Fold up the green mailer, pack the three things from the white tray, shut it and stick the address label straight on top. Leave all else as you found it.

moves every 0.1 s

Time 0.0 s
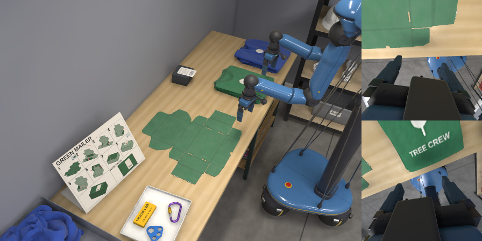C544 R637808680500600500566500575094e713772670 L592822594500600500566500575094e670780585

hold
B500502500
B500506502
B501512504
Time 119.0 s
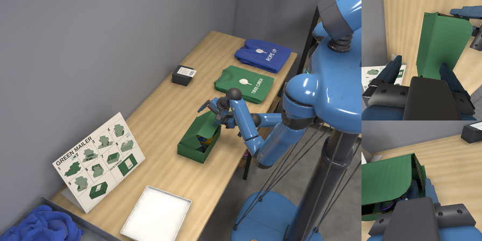C544 R552832596418539542546501589020e678797572 L537806573451584524575554462094e598796497

R519494494499500499510
R524494496497499499500
R521500503493499499500
R512509513489499499500 L500500500
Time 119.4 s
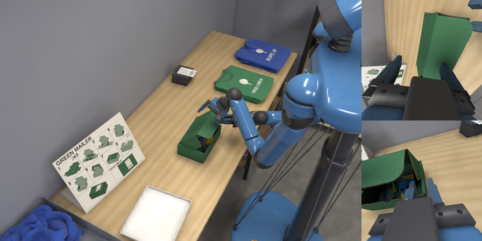C544 R561831596418544538545507589030e687795571 L537806573451584524575554462094e598796497

R502514519487499499500
R488514521488499499500
R476513520490499499500
R472509517493499499500
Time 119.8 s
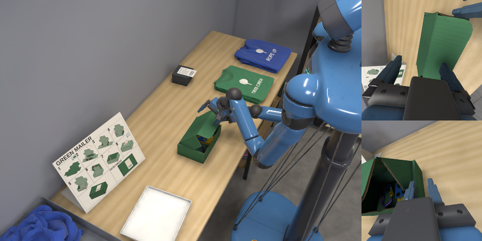C544 R556837604418550529544520588030e680797566 L537806573451584524575554462094e598796497

R476507512495499499500
R486508506497500499500
R495510501 L500501500
R499508499 L502506499
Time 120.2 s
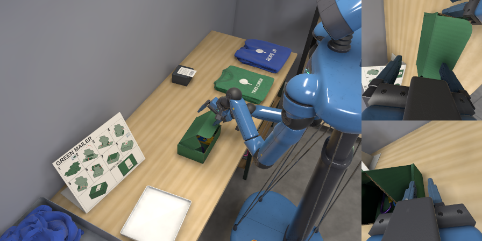C544 R548840608418551527544524587030e672799567 L538806573451584524575554462094e598796497

R501508499 L505513498
L506521497
L505525498
L500523500499500498500
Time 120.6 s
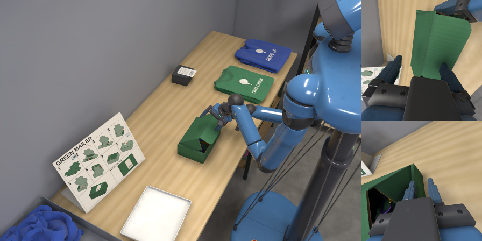C544 R548840608418550527543525587030e672799567 L540815572452584524575554462094e601798493

L494517503498500496500
L491513504498500495500
L491513504498500495500
L491514504497500495500
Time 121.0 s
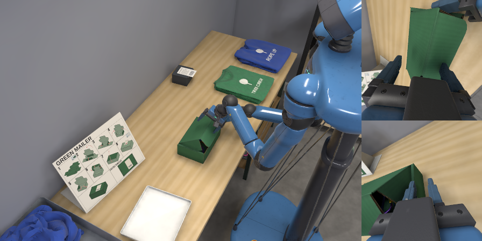C544 R548840608418550527543525587030e672799567 L538821573459589520580546460094e599797495

L491515504497500495500
L491514504497500495500
L492514504497500495500
L494514503498500495500
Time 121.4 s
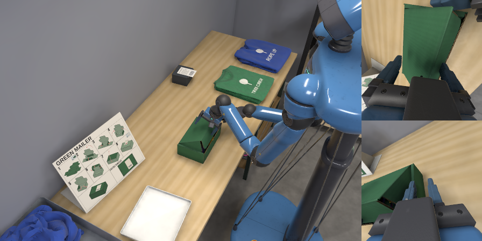C544 R548840608418550527543525587030e672799567 L535827574467593516583536458094e595795499

L495514502498500496500
L496515501498500497500
L498516501499500497500
L500517500499500497500
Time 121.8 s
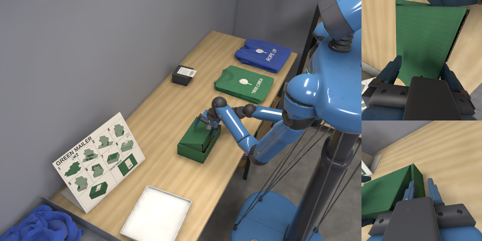C544 R548840608418550527543525587030e672799567 L535834574474596513585529457094e593795501

L501516499499500497500
L500510500
R501508500
hold
hold
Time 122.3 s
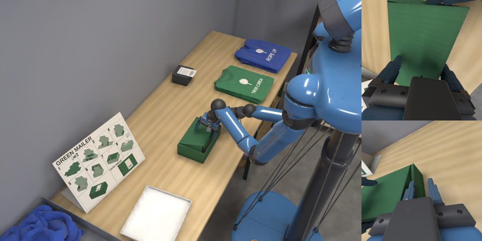C544 R548840607418550527543525587030e672799567 L536837574476596512586527457094e593795501

L501499499
R501507500 L505496497
R502500501 L511488494
R504492503 L517482492499500500500
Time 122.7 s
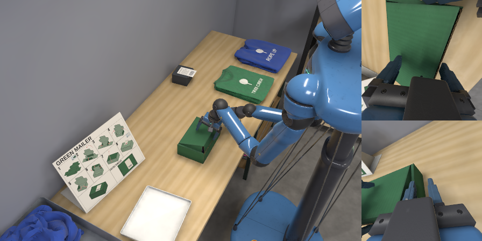C544 R549840608418551526543525586030e672799567 L539835572476596512586527457094e595796499

R512483508 L522483489498500497500
R521478512 L524490487497500494500
R522478512 L519502490497500495500
R518482510 L513513494
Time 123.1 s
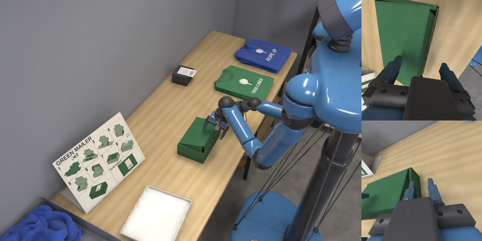C544 R556831612419552526544524587030e676798564 L548831568481598509587521456094e597797496

R510490506 L508519496
L504521498
L502521498
L502520499
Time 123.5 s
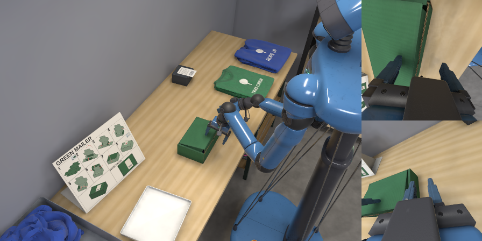C544 R559829613419552526544524587030e678797562 L551839566481598509587521456094e600797493

L501516499
L500512500
L500508500
L500504500
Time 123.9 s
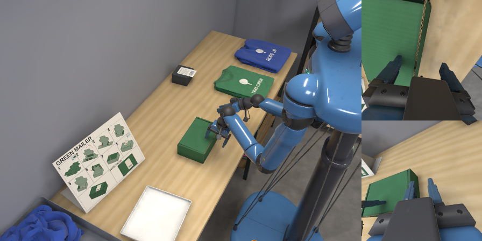C544 R558829613419552527544524587030e678797562 L551844566481598509587521456094e600798492

hold
hold
hold
R505498519505497496506 L501495499
R510496538511495491500 L501485499
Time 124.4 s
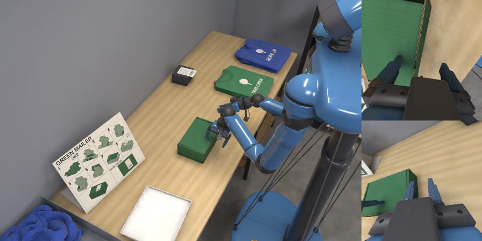C544 R559829617420553527543520588030e676797562 L551844566481598509587521456094e600798492

R513494550515494488500 L501473496
R516493556518492486500 L500467488500498500500
R517493560519492485500 L493468473503490500500
R518492561519492485500 L484472460505482500500
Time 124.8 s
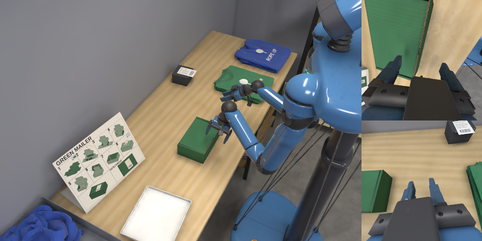C544 R566826641427560533533489594036e665799566 L550831560481598510590522463094e601798489

R518492561519492485500 L478480452506476500500
R517492562519492485500 L474487448506472500500
R517492562519492484500 L472490448506471501500
R518492562519493484500 L472490448506471501500
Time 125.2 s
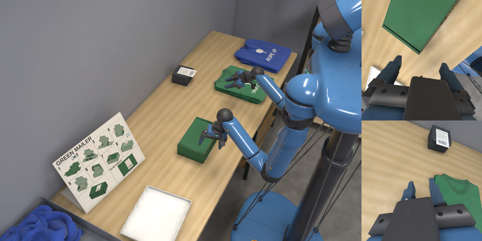C544 R574822668437565542514457589036e654799578 L539824538476597511597523502094e605799480

R518491563520493485500 L473490448506471501500
R517491563520492485500 L473490448506471501500
R517490562519492484500 L472490447506471501500
R517490561519492484500 L472490447507472501500
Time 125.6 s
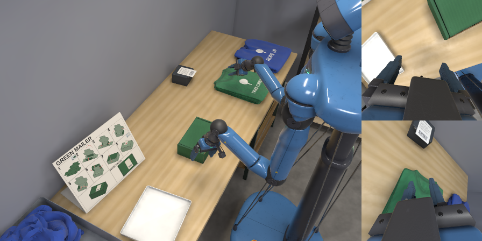C544 R581818696446565553491432573036e648796594 L527819515472595510587521545094e607800477

R516491558518493486500 L474490449506473501500
R514491553517494487500 L476491454505475501500
R511492543514495489500 L481493463504479501500
R508494532511496492500 L486495472503485501500
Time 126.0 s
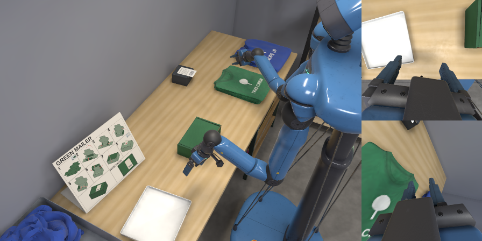C544 R588815719452560563470420552036e645791608 L517815496468594507564516575094e604799477

R505497517506498496500 L492497484501492501500
R501499505
hold
hold
hold
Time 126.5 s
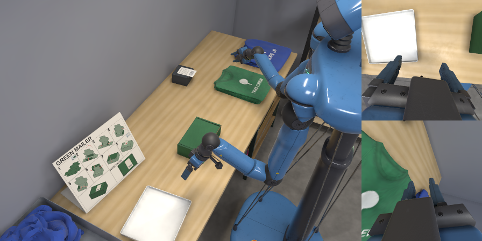C544 R589814724453559566466419548036e644789611 L515815492467594506559516579094e603799477

hold
B499499501
B496494507
B493488515
B490482523
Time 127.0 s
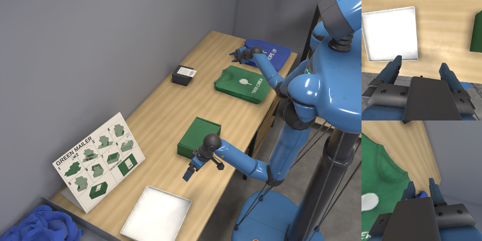C544 R586814723451559565465419547036e645789612 L518815490467594505557516581094e607799477

B486477529
B483471535
B481467541
B479463546
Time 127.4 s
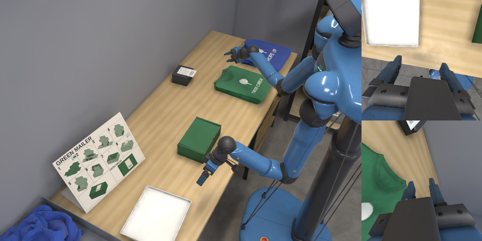C544 R576814723445559559460419543036e646789618 L534815484466594501548516586094e623799481

B478460550
B477458552
B477458553
B476458553
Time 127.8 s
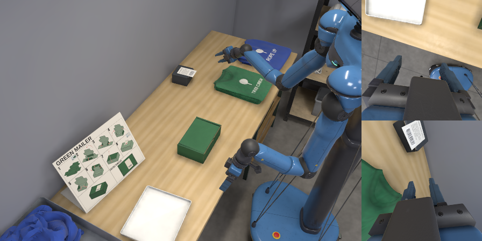C544 R563814721437559551454419537036e647789628 L554815478466594497536516592094e646799489

B477458552
B478461549
R500500500 B479464546
B481467542
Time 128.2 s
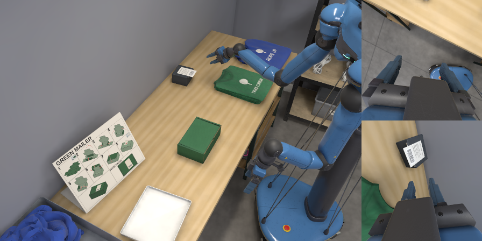C544 R548814716429559539449419529036e646789638 L581814475467594491519516597094e667799499

B483471537
B486476530
B489482523
B493488516
